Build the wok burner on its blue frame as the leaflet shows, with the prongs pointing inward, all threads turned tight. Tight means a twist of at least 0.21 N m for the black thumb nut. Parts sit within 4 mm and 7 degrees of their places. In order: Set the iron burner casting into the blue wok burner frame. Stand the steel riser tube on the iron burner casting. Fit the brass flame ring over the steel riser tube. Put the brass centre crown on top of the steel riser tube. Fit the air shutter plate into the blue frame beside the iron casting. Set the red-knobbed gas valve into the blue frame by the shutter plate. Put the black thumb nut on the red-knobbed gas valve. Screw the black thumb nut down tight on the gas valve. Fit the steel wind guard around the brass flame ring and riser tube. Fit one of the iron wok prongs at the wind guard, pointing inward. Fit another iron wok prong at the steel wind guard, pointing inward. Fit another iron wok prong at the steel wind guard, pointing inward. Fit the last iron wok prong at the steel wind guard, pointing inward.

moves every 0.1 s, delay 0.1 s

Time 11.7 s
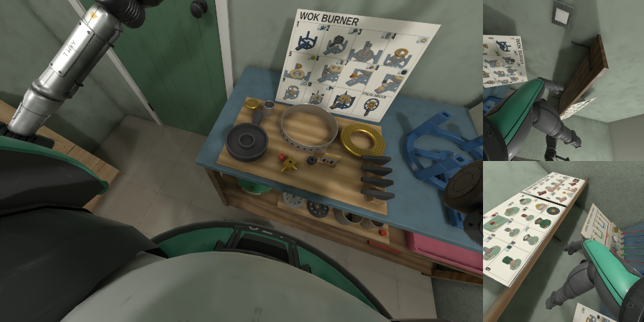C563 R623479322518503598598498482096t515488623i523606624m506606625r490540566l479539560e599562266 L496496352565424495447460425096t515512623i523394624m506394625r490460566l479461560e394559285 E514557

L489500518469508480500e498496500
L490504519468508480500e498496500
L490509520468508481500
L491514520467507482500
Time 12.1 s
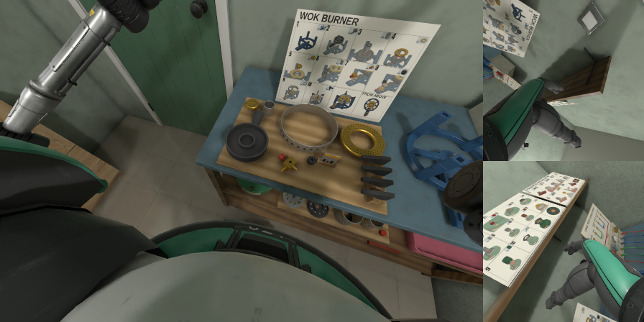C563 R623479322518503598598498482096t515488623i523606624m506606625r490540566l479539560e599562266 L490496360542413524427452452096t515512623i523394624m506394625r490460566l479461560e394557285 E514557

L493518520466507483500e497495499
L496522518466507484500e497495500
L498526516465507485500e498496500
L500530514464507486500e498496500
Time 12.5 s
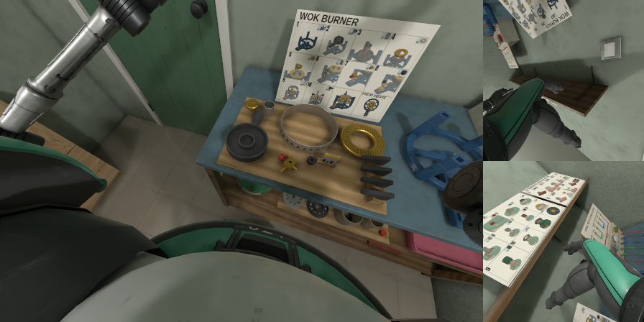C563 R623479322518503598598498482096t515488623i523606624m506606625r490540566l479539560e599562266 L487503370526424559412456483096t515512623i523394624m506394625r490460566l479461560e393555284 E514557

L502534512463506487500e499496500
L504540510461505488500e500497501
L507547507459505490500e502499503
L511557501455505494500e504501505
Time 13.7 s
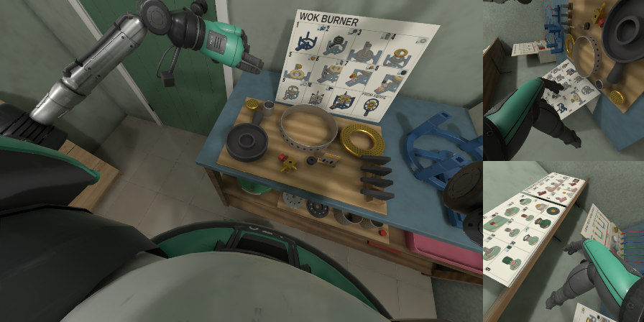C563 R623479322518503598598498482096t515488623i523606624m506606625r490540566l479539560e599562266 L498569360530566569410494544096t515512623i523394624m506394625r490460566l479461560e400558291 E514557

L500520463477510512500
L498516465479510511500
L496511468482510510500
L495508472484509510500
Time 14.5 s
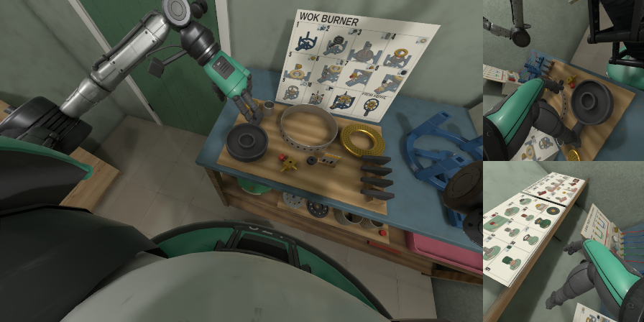C563 R623479323518503598598498482096t515488623i523606624m506606625r490540566l479539560e599562266 L495581332516597518426500568096t515512623i523394624m506394625r490460566l479461560e407559297 E514557

L497500491495504504500
L498499494496503503500
L498500497
hold
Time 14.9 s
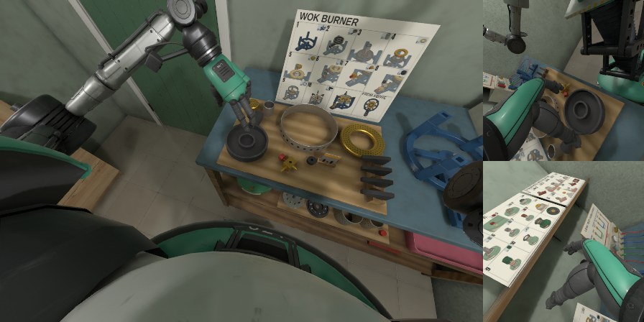C563 R623479323518503598598498482096t515488623i523606624m506606625r490540566l479539560e599562266 L494582327512599509431501572096t515512623i523394624m506394625r490460566l479461560e409559298 E514557

hold
hold
Re508498494
Re522493482
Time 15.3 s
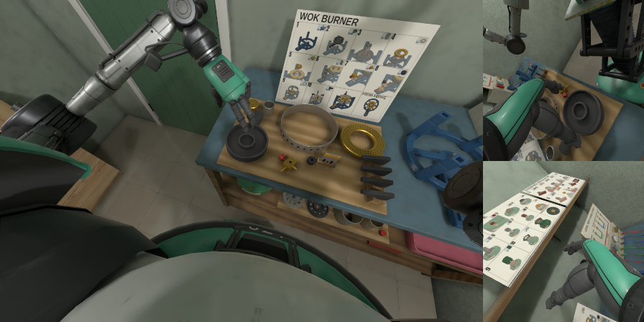C563 R623479323518503598598498482096t515488623i523606624m506606625r490540566l479539560e599562266 L494582327511599509431502572096t515512623i523394624m506394625r490460566l479461560e409559298 E514557

Re532487472
R500499499e534483468 L501499499
Re532480467
Re529478467
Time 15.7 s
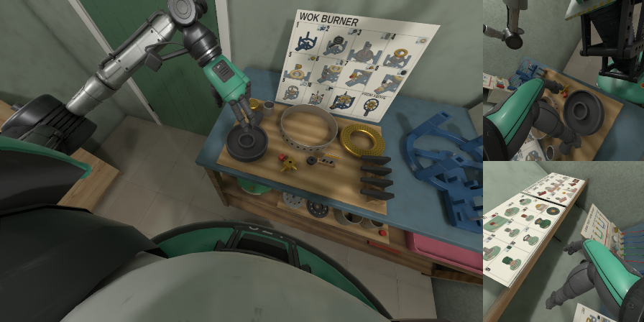C563 R623479323518503598598498482096t515488623i523606624m506606625r490540566l479539560e610558257 L494582327511599509431502572096t515512623i523394624m506394625r490460566l479461560e409559298 E514557

Re526476467
Re523474467
R499499500e520472467
Re517471468
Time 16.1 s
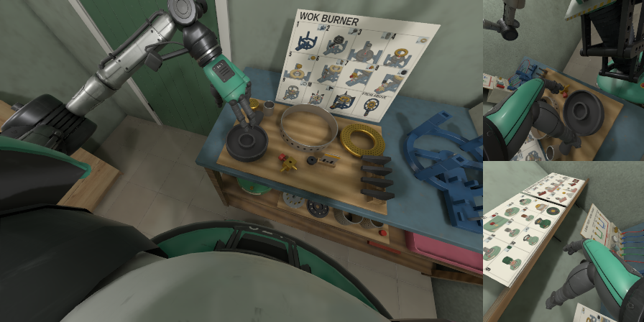C563 R623479322518503598598499482096t515488623i523606624m506606625r490540566l479539560e621548243 L494582327511599509431502572096t515512623i523394624m506394625r490460566l479461560e409559298 E514557

Re513471471
Re510473473
Re507475476
R500500500e505479479
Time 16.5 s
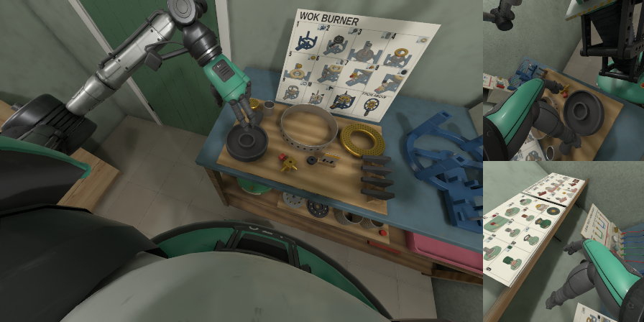C563 R623478322518503598598499482096t515488623i523606624m506606625r490540566l479539560e627536232 L494582327511599509431502572096t515512623i523394624m506394625r490460566l479461560e409559298 E514557

Re503480482
Re502482485
R499499500e502486487
Re501488490
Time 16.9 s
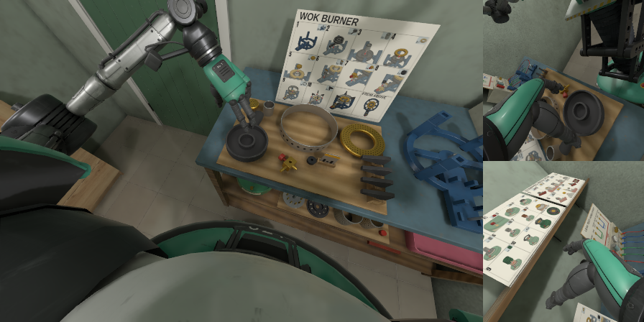C563 R623479322518503598598499482096t515488623i523606624m506606625r490540566l479539560e628528224 L494582327511599509431502572096t515512623i523394624m506394625r490460566l479461560e409559298 E514557

Re500488490 Le500498500
Re500489490
Re500491492 Le499501500
hold
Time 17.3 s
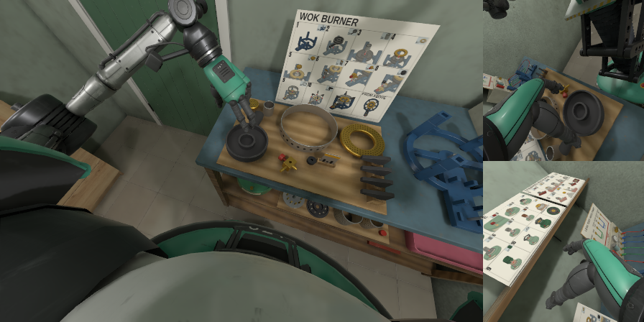C563 R623479323518503598598499482096t515488623i523606624m506606625r490540566l479539560e628524221 L494582327511599509431502572096t515512623i523394624m506394625r490460566l479461560e409559298 E514557

Re499492493 Le500500500
hold
R500498499500500499500e498492493
Re498491494
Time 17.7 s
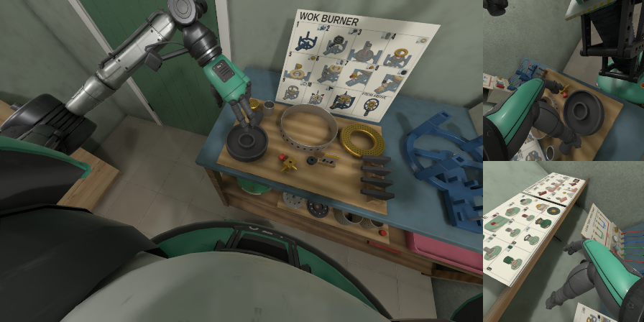C563 R623479322518503598598499482096t515488623i523606624m506606625r490540566l479539560e628520219 L494582327511599509431502572096t515512623i523394624m506394625r490460566l479461560e409559298 E514557

hold
R496504499498500499500t500505501i500492501m500495500e498493496 L500501501500502500500t500495501i500508501m500505500
R488512499494500496500t500510501i500486501m500489500 L502504503500505500500t500490501i500514501m500511500
R480518498490499494500t500511501i500486500m500488500 L504506505499508501500t500489501i500514500m500512500
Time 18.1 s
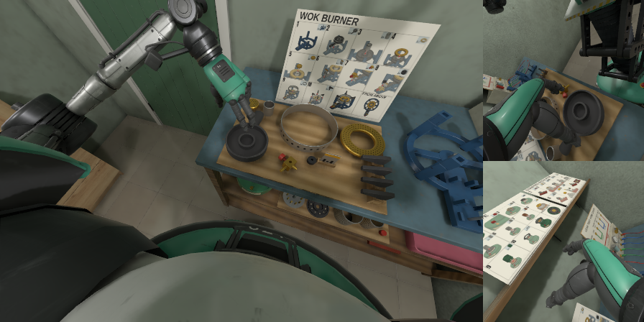C563 R623479322518504598598498482096t515489623i523603625m506605625r490540566l479539560e628517217 L494582327511599509431502573096t515511623i523397625m506395625r490460566l479461560e409559299 E514557

R475525498486499493500t500513500i501489500m500488500 L505508506499510501500t500487500i501511500m500512500
R473526498484498492500t500512500i501488500m500488500 L505508507500511501500t500488500i501512500m500512500
R473526498482498493500t500512500i500487500m500488500 L505509507500512501500t500488500i500513500m500512500
R473525498482497493500t500513500i500488500m500488500 L505509507500512501500t500487500i500512500m500512500
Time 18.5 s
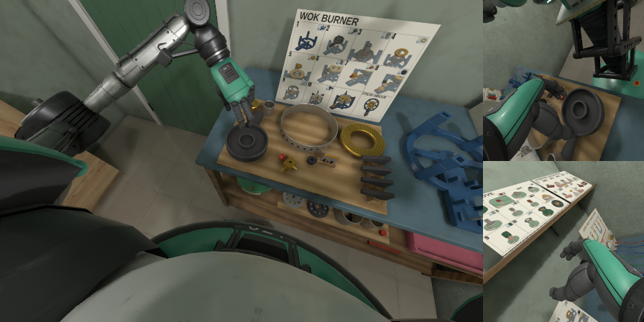C563 R612490321518521596598483486063t515507624i524582625m506587625r490540566l479539560e627516217 L496585330511599506443501582062t515493624i524418625m506414625r490460566l479461560e415560301 E514557

R473524498483496494500t500511500i500488500m500488500 L506510507499513501500t500489500i500512500m500512500
R474524498483496494500t500510500i500488500m501488500 L506510507499513501500t500490500i500512500m500512500
R475524498482495495500t500509500i500495500m501488500 L506509508500512501500t500491500i500505500m500512500e515493509
R475524498482495495500t500510500i500496500m500495500 L505509508500512500500t500490500i500504500m500505500e512488510
